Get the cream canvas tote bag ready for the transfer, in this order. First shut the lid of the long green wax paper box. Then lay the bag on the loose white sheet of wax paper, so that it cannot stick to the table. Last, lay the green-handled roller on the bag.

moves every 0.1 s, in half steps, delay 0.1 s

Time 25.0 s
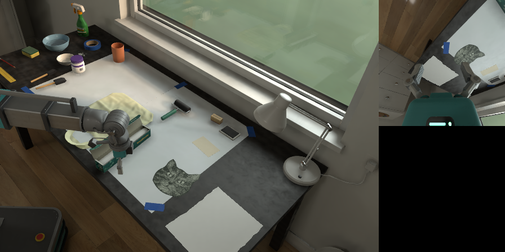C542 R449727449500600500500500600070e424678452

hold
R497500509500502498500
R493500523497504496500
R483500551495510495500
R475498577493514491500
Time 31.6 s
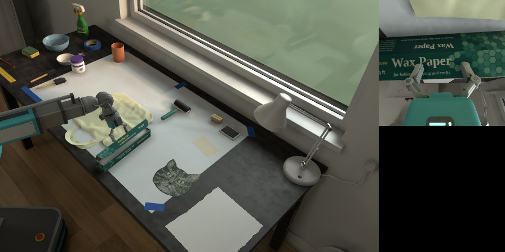C542 R432779535529593478561500580070e396733534

R515516490520500527500
R511512492520500527500
R507508493518500526500
R505506495518500524500
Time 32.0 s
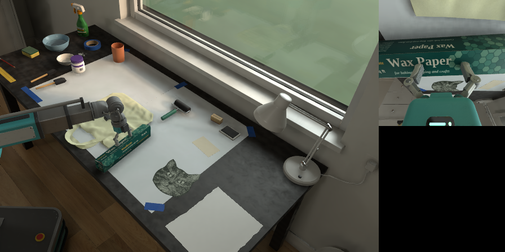C542 R435782533510599493561500580070e407733527

R504502497515500518500
R502500498508500511500
R500500498503500506500
hold
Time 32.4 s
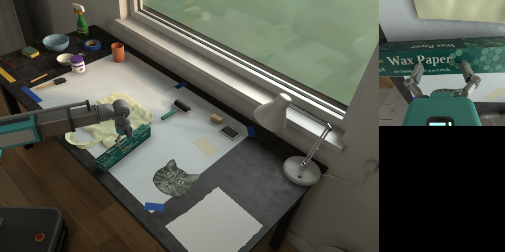C542 R435782533500600500560500580070e412733523

hold
hold
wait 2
R500502500
R500504500
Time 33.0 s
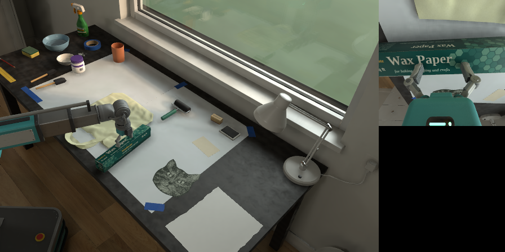C542 R435782533500600500560500580070e412733523

R500506500
R500506500
R500508500
R500508500
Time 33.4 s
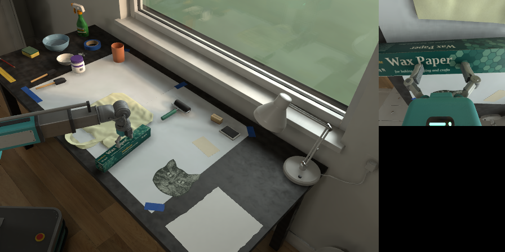C542 R435784533500600500560500580070e412735523

R500508500
R500498500e500498500
R500498500
hold
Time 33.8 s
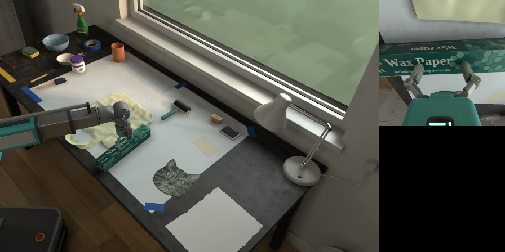C542 R435784533500600500560500580070e412735523

hold
hold
R500498500
R500486500e500488500
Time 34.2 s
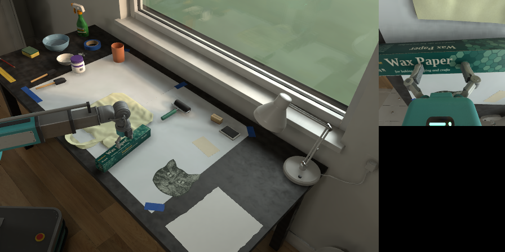C542 R435784533500600500560500580070e412735523

R500472500e500472500
R500462500e500464500
R500466500e500468500
R500482500e500482500
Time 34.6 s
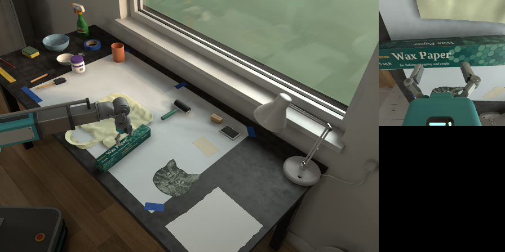C542 R435777533500600500560500580070e412728523

hold
hold
R500500514500500500469
R499500533
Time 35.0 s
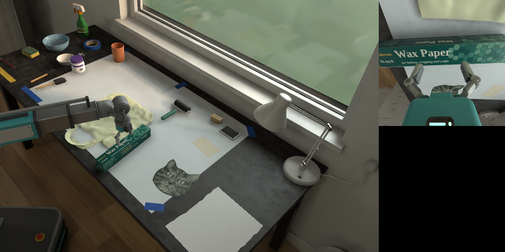C542 R435777534500600500560500580069e412728524

R499500559500502500500
R498498581
R496500596502502498500
R497500600502504498500
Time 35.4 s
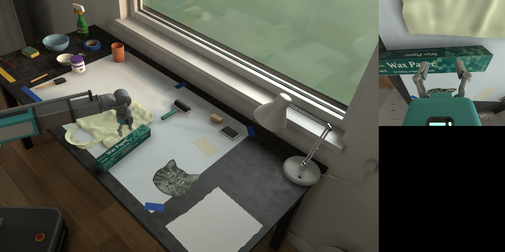C542 R434777550500600500561500579042e413728539

R497500602502504500500
R497498602502502500500
R497498600502502500500
R497500600502504500500
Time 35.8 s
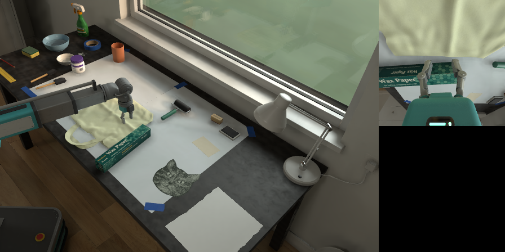C542 R434777572501600501563499577039e413728558

R497500602
R497500600502502500500
R497500600502502498500
R497500600502502498500
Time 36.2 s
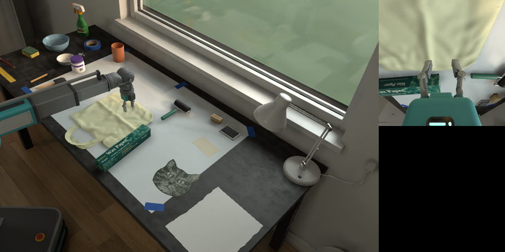C542 R433777595502600501565498576039e413728578

R496498598502502500500
R497498589502504500500
R498500567
R500500540
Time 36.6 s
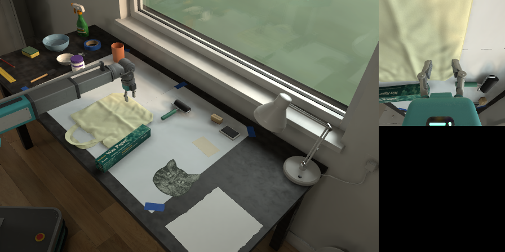C542 R432777613502600502566497575039e414728595

R499500518502500500500
hold
hold
hold
